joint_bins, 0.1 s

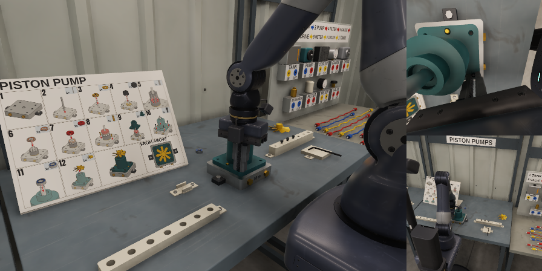R joints -10 25 118 0 38 -94, 362 55 55, 0 0 -100, -97 -24 0, 8. Torso joints 524. Base. Camera -19 519 352, 70 -62 -34, -66 -75 1

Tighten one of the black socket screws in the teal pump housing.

128 128 128 128 128 103 54 128 128 128 128
